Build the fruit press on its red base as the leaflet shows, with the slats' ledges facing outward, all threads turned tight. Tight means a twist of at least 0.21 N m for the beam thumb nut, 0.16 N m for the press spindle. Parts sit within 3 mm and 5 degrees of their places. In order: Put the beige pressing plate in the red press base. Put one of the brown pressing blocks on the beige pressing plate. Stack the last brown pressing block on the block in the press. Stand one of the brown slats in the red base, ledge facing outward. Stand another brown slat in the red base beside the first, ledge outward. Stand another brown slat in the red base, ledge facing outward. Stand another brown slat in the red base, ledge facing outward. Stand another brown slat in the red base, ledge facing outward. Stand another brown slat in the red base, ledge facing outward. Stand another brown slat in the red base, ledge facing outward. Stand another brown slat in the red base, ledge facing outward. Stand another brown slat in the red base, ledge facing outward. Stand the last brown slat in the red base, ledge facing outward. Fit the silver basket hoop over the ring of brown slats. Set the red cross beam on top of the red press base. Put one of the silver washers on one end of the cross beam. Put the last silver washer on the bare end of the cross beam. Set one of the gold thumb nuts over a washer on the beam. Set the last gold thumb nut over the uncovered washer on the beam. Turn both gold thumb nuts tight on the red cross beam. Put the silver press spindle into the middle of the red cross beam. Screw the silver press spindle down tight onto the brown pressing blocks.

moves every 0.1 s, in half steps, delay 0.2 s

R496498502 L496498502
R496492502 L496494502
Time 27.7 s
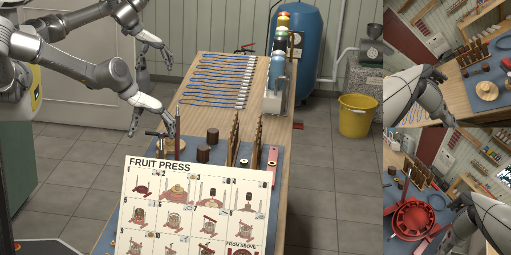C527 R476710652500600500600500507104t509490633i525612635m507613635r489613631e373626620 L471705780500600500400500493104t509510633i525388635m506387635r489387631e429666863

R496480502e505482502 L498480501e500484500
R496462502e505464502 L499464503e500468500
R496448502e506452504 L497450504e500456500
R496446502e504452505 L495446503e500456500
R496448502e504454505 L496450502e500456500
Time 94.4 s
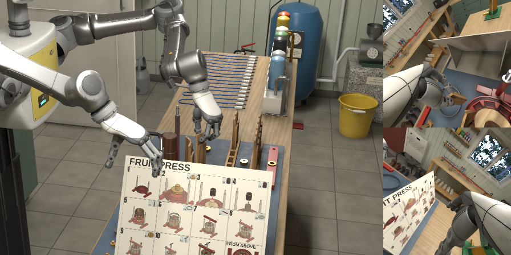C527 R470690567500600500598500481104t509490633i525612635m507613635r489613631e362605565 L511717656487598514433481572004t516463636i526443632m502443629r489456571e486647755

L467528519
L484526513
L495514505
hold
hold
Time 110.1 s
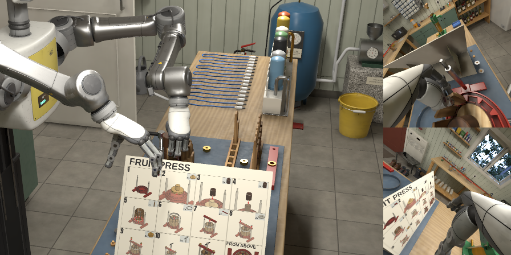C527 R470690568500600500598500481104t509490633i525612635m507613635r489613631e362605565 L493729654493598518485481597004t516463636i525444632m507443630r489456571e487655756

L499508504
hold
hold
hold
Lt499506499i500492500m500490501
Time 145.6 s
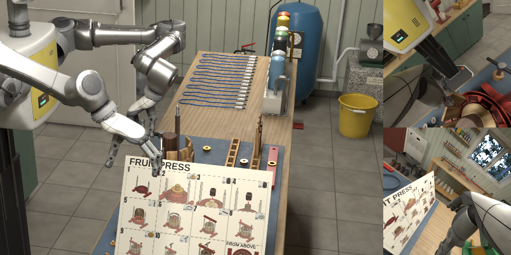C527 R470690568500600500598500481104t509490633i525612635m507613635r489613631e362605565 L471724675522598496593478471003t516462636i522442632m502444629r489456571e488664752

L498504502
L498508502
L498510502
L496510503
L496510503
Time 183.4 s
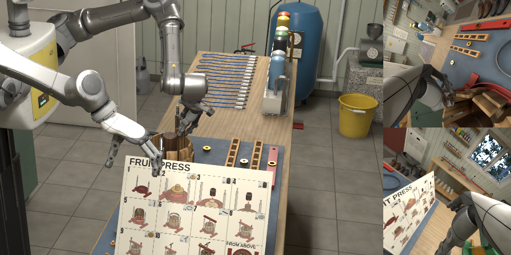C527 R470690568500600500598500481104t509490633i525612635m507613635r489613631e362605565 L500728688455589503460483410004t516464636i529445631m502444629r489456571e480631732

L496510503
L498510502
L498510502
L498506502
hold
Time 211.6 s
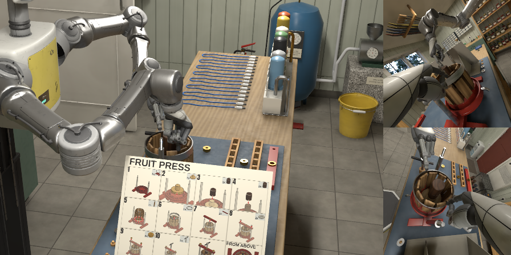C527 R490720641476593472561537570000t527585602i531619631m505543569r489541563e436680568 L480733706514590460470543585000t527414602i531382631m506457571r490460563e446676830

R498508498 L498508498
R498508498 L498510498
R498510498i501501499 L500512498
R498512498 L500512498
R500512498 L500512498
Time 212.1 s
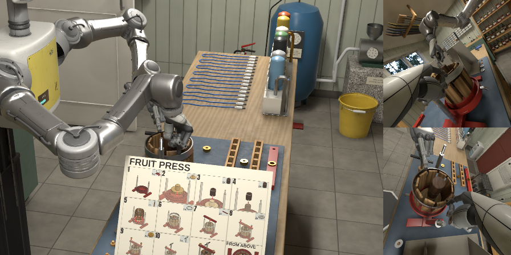C527 R491722641477593473561536571000t527585602i530617632m505543569r489541563e435682567 L479735706514590459471543585000t527414602i531378630m506457571r490460563e445679830

R499512496 L500512498i500504502
R497514496 L500512498
Li500505503
R495508497 Li499507503
R495498497 L500492498i499508503
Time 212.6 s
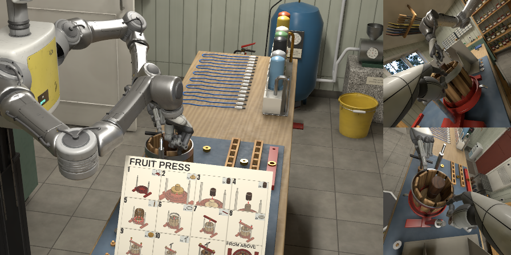C527 R491723641477594474561535571000t527585602i531618631m505543569r489541563e435683567 L480737706514590459471544585000t527414602i532376629m506457571r490460563e445682830

R496488499 L500480498i500507503
R498486498i500501500 Li500508503
Ri500500501 L496492501i500506502
Li500500499
Li500499499
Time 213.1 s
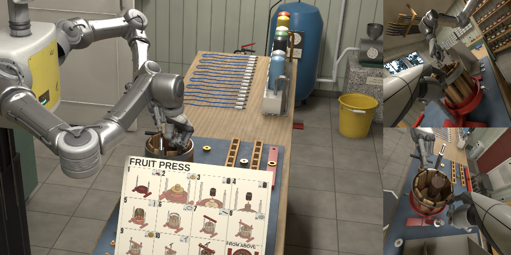C527 R491722640476593472561537570000t527585602i531620631m505543569r489541563e436681568 L480735706514590459470543585000t527414602i531385633m506457571r490460563e446679830

R496496501i500499500 L498496498i500496498
R494490501 L497488496i500497499
R492488500 L497482494
R494502499 L497494496
R496518499 L498510498
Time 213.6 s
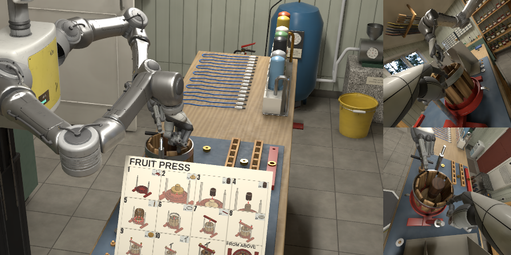C527 R490720641476593472561537570000t527585602i531619631m505543569r489541563e436680568 L480733706514590460470543585000t527414602i531382631m506457571r490460563e446677830

R498518498 L498514498
R498510498 L500508498
R498504500 L500506498
R498506498 L498506498
L498506500
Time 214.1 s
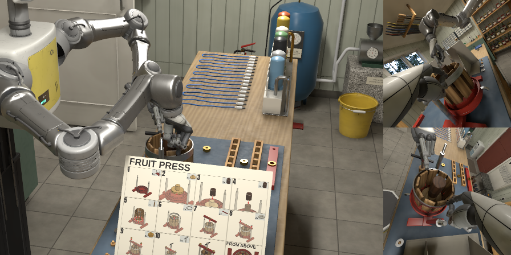C527 R490723641476593472561537570000t527585602i531618632m505543569r489541563e435682567 L480735705514590459471543585000t527414602i531380630m506457571r490460563e446679829

R498508498 L498506498
Ri501502499 L500508498i500504502
R498510498 L500508498
Ri501503498
R497508496i501504498 L498502498i500508503
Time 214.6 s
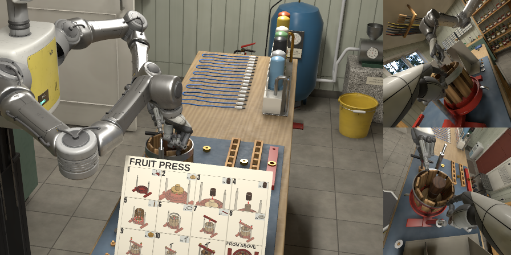C527 R490723641477594473561535571000t527585602i531616632m505543569r489541563e435683567 L480736705514590459471544585000t527414602i531376629m506457571r490460563e446681829

R497496496 L498492498i501509504
R498486498i501503499 L500482498i501510504
R498484500 L498484498i500509503
Ri500500501
Ri499499501 Li499500500
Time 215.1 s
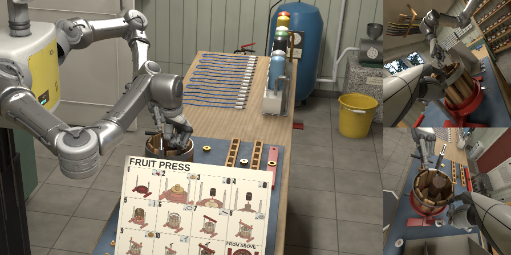C527 R491722641476593472561537570000t527585602i532620630m505543569r489541563e436681567 L480734705514590459470543585000t527414602i532385633m506457571r490460563e446679829

R496498499 Li500498499
R498498498 L498498500i500497499
R499494496 L500494500i500496499
R499490496 L500490500
R497502496 L498500498
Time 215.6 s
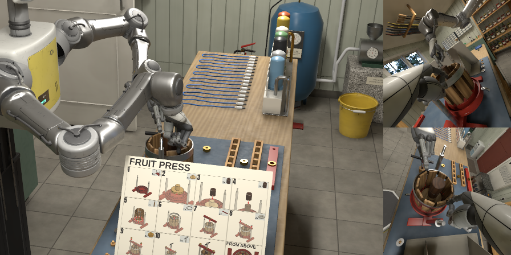C527 R490721641476593472561537570000t527585602i531619631m505543569r489541563e436681568 L480734705514590460470543585000t527414602i531383632m506457571r490460563e447678829

R497518496 L496514499
R498520498 L498516498
R498510498 L500508498
L498506498i500501500
R498506498i501501500 L498506498i500502500
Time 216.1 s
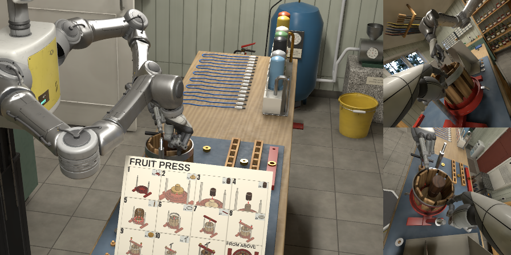C527 R491723640476593472561537570000t527585602i531618631m505543569r489541563e435682567 L480735705514590459471543585000t527414602i531379631m506457571r490460563e446680829

R498508498 L498506498i500504501
R498510498 L500508498
Ri501502499 L500508498i501506502
R497512496 L500510498
hold
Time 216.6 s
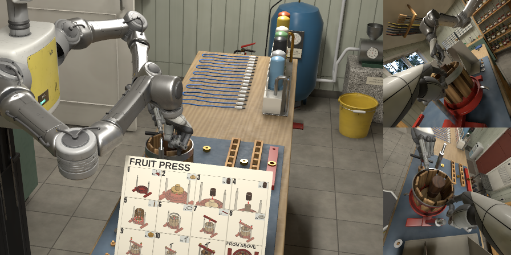C527 R491723640477594473561535571000t527585602i531617632m505543569r489541563e435683567 L480736705514590458470544585000t527414602i531376629m506457571r490460563e446681829

R497508496i501503499 L498504498
R498498498i501504499 L498492498
R498488498i501504498 L500482498i501509504
R496486499 L498484498i501509504
Ri500499500 Li500508503
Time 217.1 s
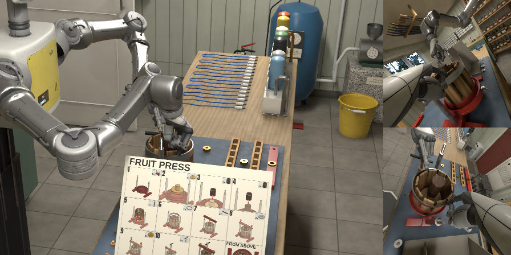C527 R491723640476593473561536571000t527585602i532620631m505543569r489541563e435682567 L481735705514590459470544585000t527414602i532381630m506457571r490460563e446680829

Li499502501
Ri499498501 Li499500500
Li499499499
R500498500 Li500499499
R498492500 L498492500i500498499
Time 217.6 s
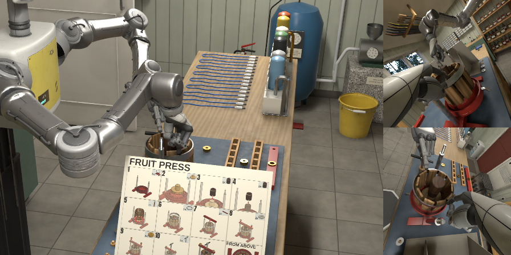C527 R490721640476593472561537570000t527585602i531619631m505543569r489541563e435681567 L480734705514590459470543585000t527414602i531384632m506457571r490460563e447679829

R496488501 L496488503
R496500501 L496498503i500498500
R498518500 L496514501i500499500
R498520498 L498516498
R498510498 L500510498
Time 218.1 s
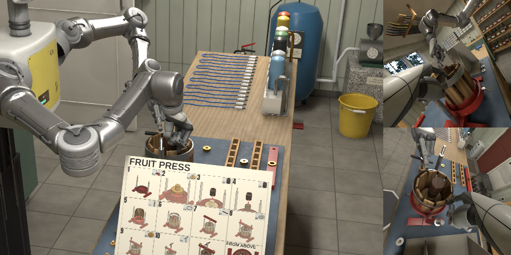C527 R490722640476593472561537570000t527585602i531619631m505543569r489541563e436681568 L480735706514590460471543585000t527414602i531381631m506457571r490460563e446679830

R498504498 L498504498
R498506498 L498504498
R498508498 L500504498
Ri500501500 L500506498
R497510496 L500506498
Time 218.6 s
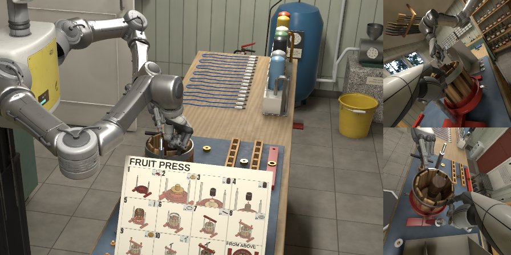C527 R491723640477593473561536571000t527585602i531618631m505543569r489541563e435682567 L480736706514590459471543585000t527414602i531380631m506457571r490460563e446680829

L500506498
R497510496i500502499 L500506498i499503501
R497508496i500503499 L500502498i499504502
R497498496 L500492498i499505502
R497486496 L500480498
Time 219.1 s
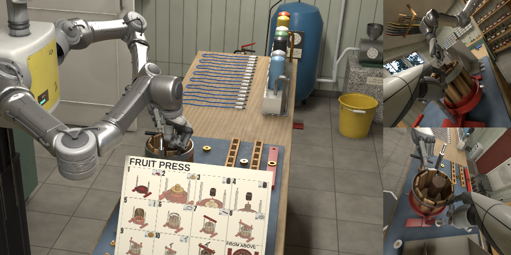C527 R491723640477594474561535571000t527585602i531617631m505543569r489541563e435683567 L480737705514590459471544585000t527414602i531379630m506457571r490460563e446682829

R498486498 Li500504501
Ri500499500 L496490501i500501500
Li500499499
Li500498499
hold
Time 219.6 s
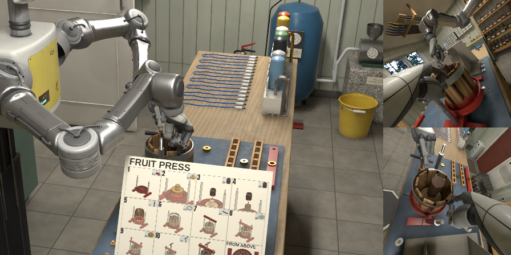C527 R491721640476593472561537570000t527585602i531619631m505543569r489541563e435681567 L480734705514590459471543585000t527414602i531383632m506457571r490460563e446679829

hold
Li500499500
R498498498
R503494493 L493496505
R508494486 L488494512
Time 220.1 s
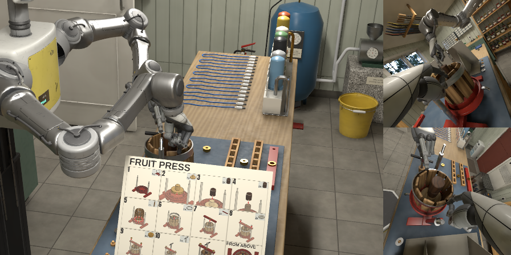C527 R491721640476593472561537570000t527585602i531619631m505543569r489541563e435681567 L480735705514590460470543585000t527414602i531381631m506457571r490460563e446678829

R509502482 L487502515
R506514480 L487514515
R504524487 L492524510
R499528494 L496528503
R495522505 L501522494
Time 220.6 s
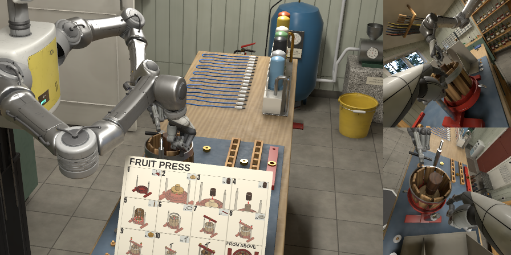C527 R493724636476593472561537570000t527585602i531619631m505543569r489541563e434682566 L478737709514590460471543585000t527414602i531381631m506457571r490460563e442680832

R490512512 L503512485
R489504516 L507502482
R489500516 L506498480e526496485
R495500515 L501500484i500497499e522498486
R500500512 L493502487i500493498e514502489
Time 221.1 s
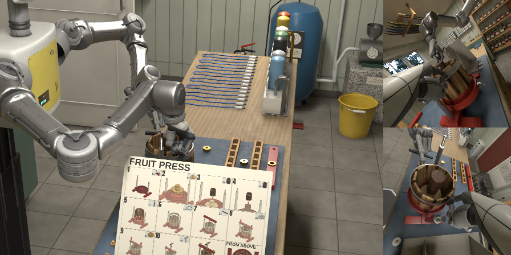C527 R492727639476593472561537570000t527585602i527616632m505543569r489541563e435684567 L479740706514590459471543585000t527414602i531388633m506457571r490460563e445683830

R504498509i504504499 L490498490e511500492
R506494509i505506498 L490494490i501490497e511498492
R506494509 L488494488i502489497
R506494509i508507497 L488494488i501487496
R504496511i509508497 L486496489i501486496
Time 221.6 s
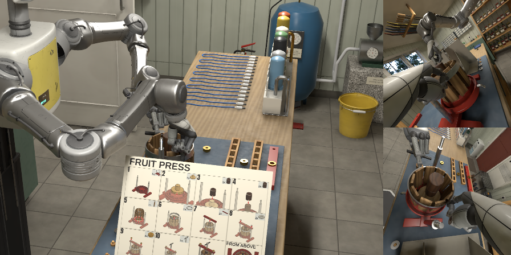C527 R494726641475593472562538569000t527585602i526614633m505543569r489541563e437684569 L478740704514590459470543585000t527414602i530392634m506457571r490460563e446684829

R504496511i508508497 L486496489i502484495
R500502510i509508497 L490502492i502483494
R497508507i509506497 L495508493i502482494
Li502481493
R494504503i510504498 L499504496i501481493
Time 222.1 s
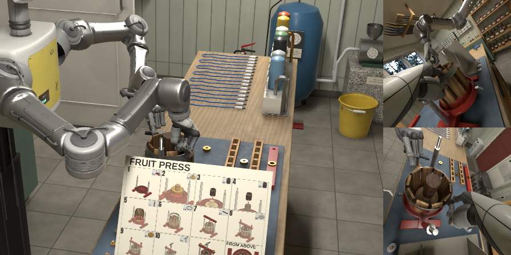C527 R496727642476593472562537569000t527585602i527620631m505543569r489541563e438684571 L475740703514590459471543585000t527414602i531389634m506457571r490460563e446685828

R499504496 L498502498i500482492
R502502491i511504498 L493500503i500481491
R504500489i511503497 L489496506i499481490
R506498487i510503498 L488492511i498485491
R502496491i506501499 L489494508i498488492
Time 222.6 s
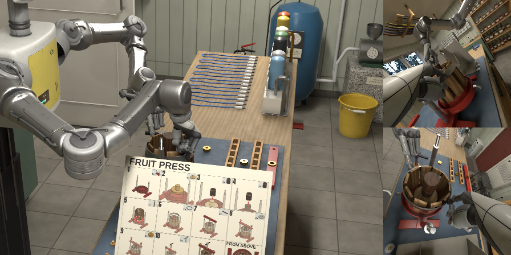C527 R497727640476593472562537569000t527585602i534622630m505543569r489541563e438684571 L474741705514590459471543586000t527414602i533378631m506457571r490460563e444685830

R499496496i504499500 Li499495496
Ri501498500 L496498501i500505501
Ri500497501 Li501509503
R498496500i498497501 Li501509503
R498480500i496497501 L498482500i500508503
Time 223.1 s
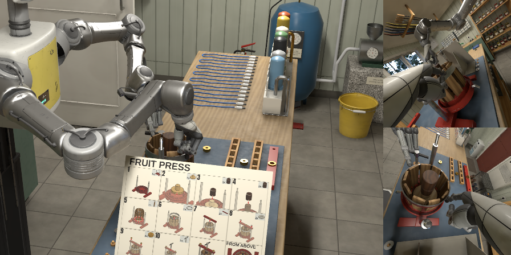C527 R498727639476593472561537570000t527585602i540622629m505543569r489541563e438684570 L473740706514590459471543585000t527414602i531374628m506457571r490460563e443684831

R496460499i493498501 L498460500
R489440486i493499501 L512450518
R477428468 L532456541
R461430444504508497500 L553478563
R444440423507516495500 L564502579
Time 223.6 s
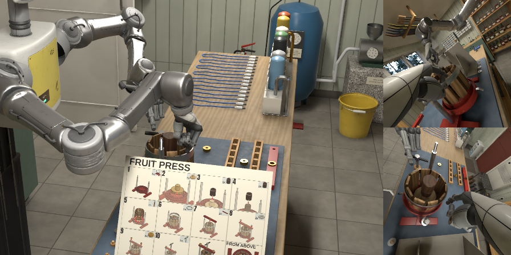C527 R496716637476593472561537570000t527585602i532619631m505543569r489541563e437678568 L477732710514590460470543585000t527414602i531382631m506457571r490460563e441674833

R435452407511524492500 L574520585504490501500
R434458401512528489500 L581526580511476504500
R434460401511530486500 L588528564516464507500
R434462401511532486500 L597526548518456509500
R434462401511534486500 L609524526518450511500
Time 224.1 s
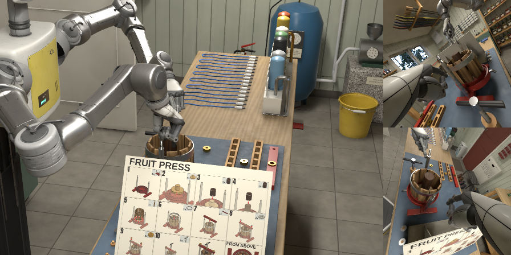C527 R481703615481597485577524559000t527585602i531618631m505543569r489541563e409670548 L497736731516593467457537583000t527414602i531382631m506457571r490460563e436667837

R432464403511534484500e339424466 L615522502519446513500
R433464407509530484500e334406485 L616520479520442517500e607484422
R435462409507528484500e339384511 L615516465520440519500
R443464419506524487500 L614514457518442519500
R450468432502518489500 L613518453516442521500
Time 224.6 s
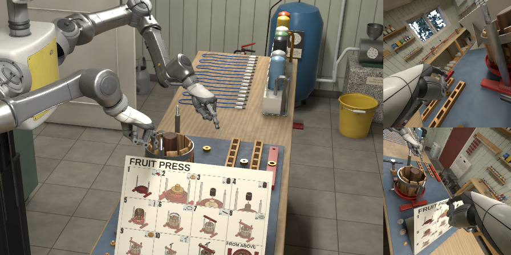C527 R465694590494600498593507535000t527585602i531618631m505543569r489541563e366648542 L527742732512599489419516556000t527414602i531382631m506457571r490460563e457663821

R461474448503514493500 L611526454512442522500
R472480459501510496500 L609530454510446520500
R483488475502506498500 L601538454508452519500e571524362
L588544459505458515500e558534367
R496498499500500500500 L561552470504468511500e534540394
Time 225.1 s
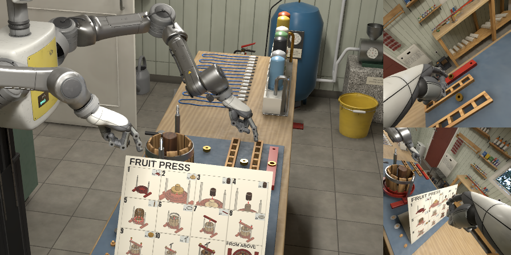C527 R456688577500600500597500524000t527585602i531618631m505543569r489541563e346623554 L556750721493600499401493512000t527414602i531382631m506457571r490460563e480665789

L535554483503476507500
L515548493503486504500
L502538500
L496522501
hold
